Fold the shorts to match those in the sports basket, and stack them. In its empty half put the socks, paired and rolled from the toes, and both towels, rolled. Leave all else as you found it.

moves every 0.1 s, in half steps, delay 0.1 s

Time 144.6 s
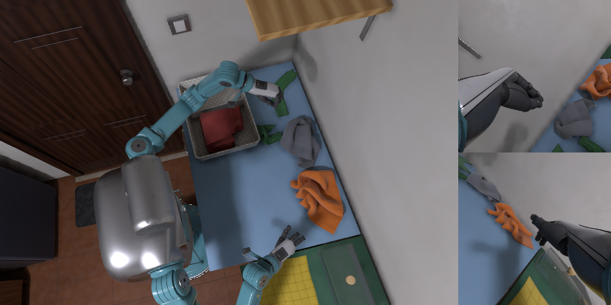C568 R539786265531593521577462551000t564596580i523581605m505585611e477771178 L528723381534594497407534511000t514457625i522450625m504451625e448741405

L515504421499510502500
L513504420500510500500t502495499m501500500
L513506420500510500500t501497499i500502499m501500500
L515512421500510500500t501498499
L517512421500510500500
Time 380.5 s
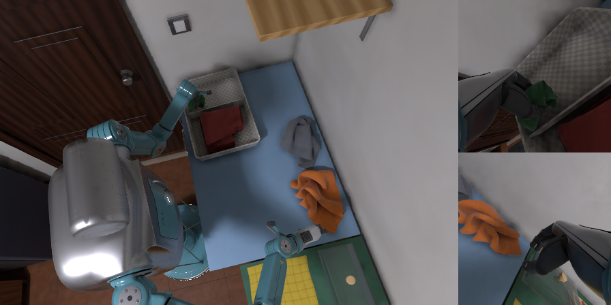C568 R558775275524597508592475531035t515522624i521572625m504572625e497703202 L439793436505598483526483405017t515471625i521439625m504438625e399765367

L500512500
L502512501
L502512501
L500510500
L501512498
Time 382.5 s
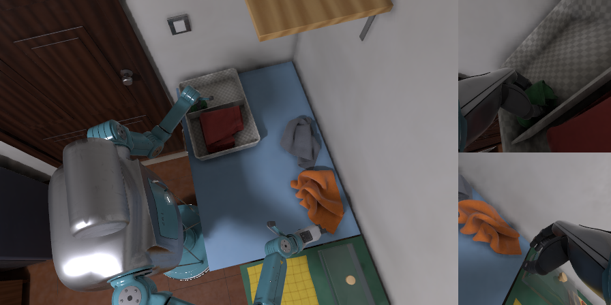C568 R558775275524597508592475531035t515522624i521572625m504572625e497703202 L440804436505598483526483405017t515471625i521439625m504438625e396766367

hold
L499500502t500501500i500497500m500497500
L499500504t500506500i500491500m500492500
L498498506t500510500i500488500m500488500
L498498506t500509500i500490500
L498500506
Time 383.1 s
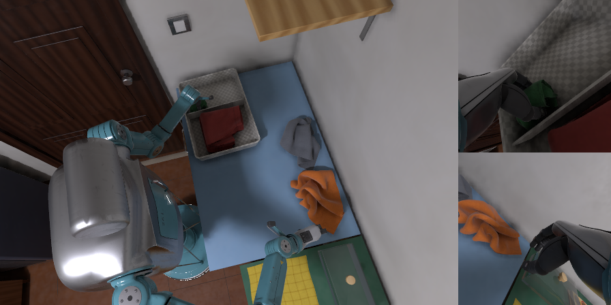C568 R558775275524597508592475531035t515522624i521572625m504572625e497703202 L440804437505598483526483405033t515477625i521430625m504429625e396766367

L498500506
L498498506499500502500
L498498506
hold
L499500502
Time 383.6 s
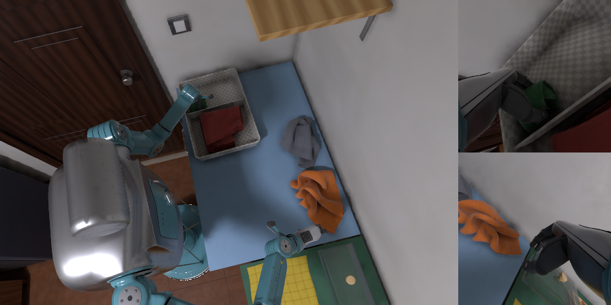C568 R558775275524597508592475531035t515522624i521572625m504572625e497703202 L439804438504598483527482405040t515481625i521426625m504426625e396765368

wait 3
L499492502i500499500m500499500
L497482501t501505500i500495500m500495500
L499470504
L499462504501500498500
L499458502503504499500
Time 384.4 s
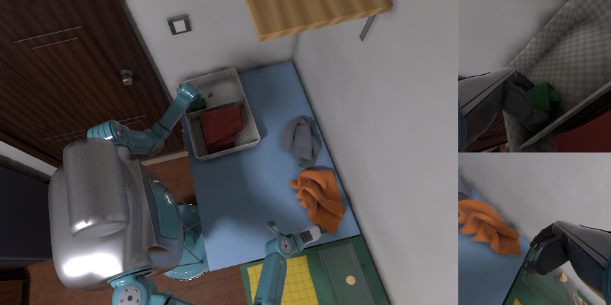C568 R558775275524597508592475531035t515522624i521572625m504572625e497703202 L439801439504598483527483405047t515484625i521422625m504422625e397765369

L500458500504506501500
L503458499506508502500
L507458498508510502500
L508458496508510502500
L509460497506510502500
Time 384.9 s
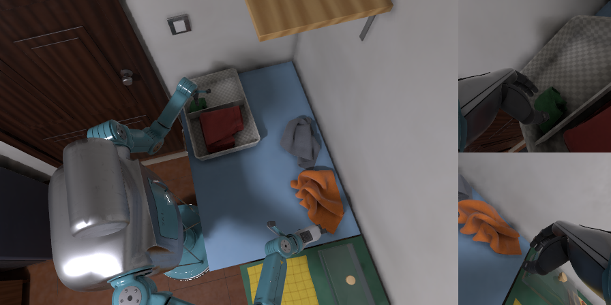C568 R558775275524597508592475531035t515522624i521572625m504572625e497703202 L440788439503599488520488403050t515486625i521421625m504421625e396764371

L509468497504508501500
L507476498504506499500
L503488499
L501496498500502500500
hold
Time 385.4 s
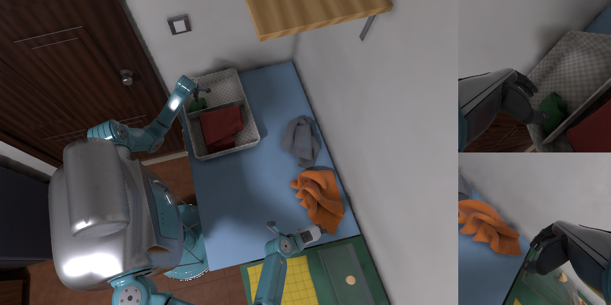C568 R558775275524597508592475531035t515522624i521572625m504572625e497703202 L441782439502600492515492401050t515486625i521421625m504421625e396764372

hold
hold
R506496502500502500500t500505500i500496500m500495500 L505492497503506499500t500504500i500495500m500495500
R511492504t500504500i500497500m500499500 L511482491507514498500t500510500i500489500m500490500
R517488506499502504500t500501500m500498500 L516470484509524499500t500514500i500486500m500486500
R518486508498504506500t500501500i500499500m500499500 L521462480509530497500i500489500m500489500
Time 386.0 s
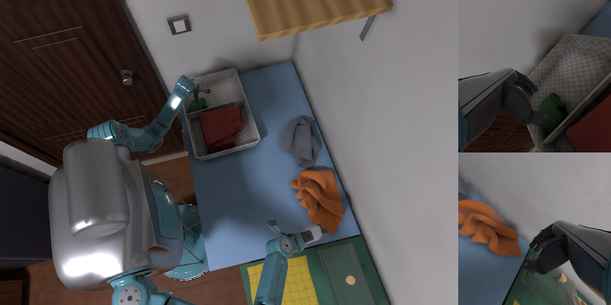C568 R559774275524597508592475530029t515525624i521569625m504570625e498702203 L443779437502600494508494400063t515492625i521414626m504414625e395764372

R522484509t500504499i500496499m500497499 L524458478512534495500e479498506
R523484507499502504500t500501500i500499500m500499500 L524460476512534495500
R521484507499502504500t500504499i500497499m500499499 L525460474512534495500
R521484507499504504500t500499500i500501500m500499500 L524460472512534495500
R520486509498504506500t500502500i500499500 L524462472512534495500
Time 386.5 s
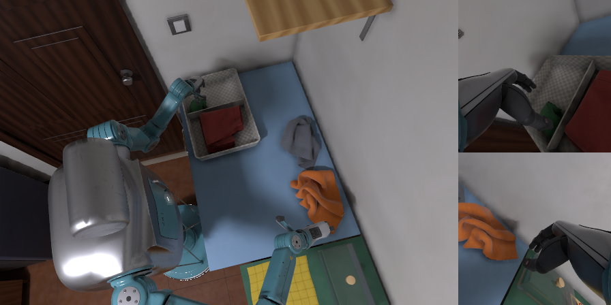C568 R565770277520598506594479528024t516528624i521566625m504568625e500699208 L449769432505600505477506403080t515501625i521406626m504406625e390764373

R520486509498504506500t500505499i500497500m500499500 L524462472510534495500
R519486506499504504500t500508499i500495499m500498500 L524464470510534495500
R519486506499504504500t500498501i500502501m500500501 L525464468512532495500
R519486506499502504500i500504501e505484523 L525464468512532495500
R518486508499502504500 L523464467512534495500
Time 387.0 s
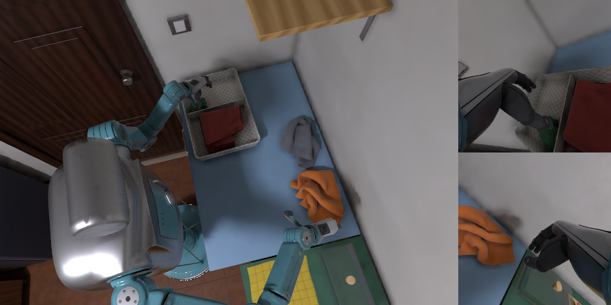C568 R570766279515599504596484525020t516531624i521565625m504567625e501696214 L456759424511598513450517415080t515501625i521406626m504406625e388763375

R517488506499504504500 L523466467512534495500
R515490505499504504500 L524468466510534495500
R515488505499502504500 L524468466508534494500
R515488507499502504500 L524468466505534491500
R515488507499502504500 L522468463504534489500
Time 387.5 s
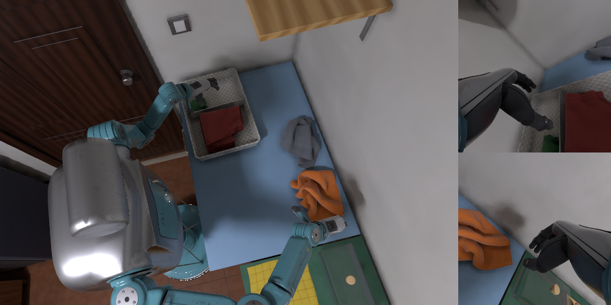C568 R574763280512599503597488523025t515527625i521567626m504567626e502695218 L462751416519596518429526435080t515501625i521406626m504406625e386761377

R515488505499502504500 L523468461502534488500
R515490505499502504500 L523470461502534488500
R516492503499504504500 L525470460502534488500
R513492504 L526470458502534488500
R513490504501502504500 L526470458502534488500
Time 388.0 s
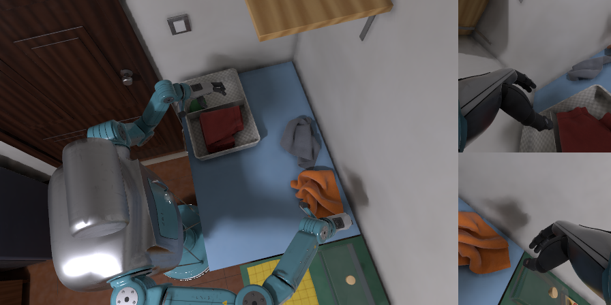C568 R578760282508600501598492521025t515527625i521567626m504567626e503694224 L470741404535593512415537463080t515501625i521406626m504406625e386760380

R513490504501502504500 L525472455502534488500
R513492504499502504500 L525474454502534488500
R513492504497502503500 L526474452500534487500
R513492506499502504500 L526474452500534487500
R511492504499504504500 L526474452502534488500
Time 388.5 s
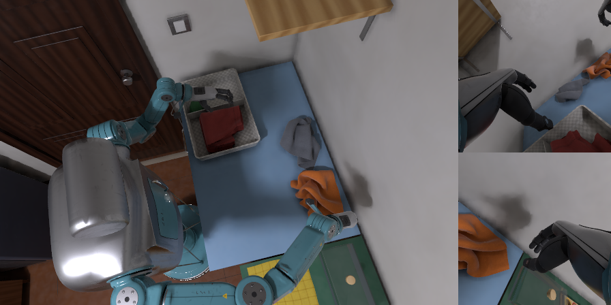C568 R581758283504600500598496519025t515527625i521568626m504567626e503695230 L477734392547588500412547490080t515501625i521406626m504406625e390758383

R511494504 L527474450502534486500
R511494504499502502500 L527476448502534488500
R510494503501502504500 L527478448502532488500
R508494502 L522482457501526490500e529498501
R506496502499502502500 L516486469501520492500
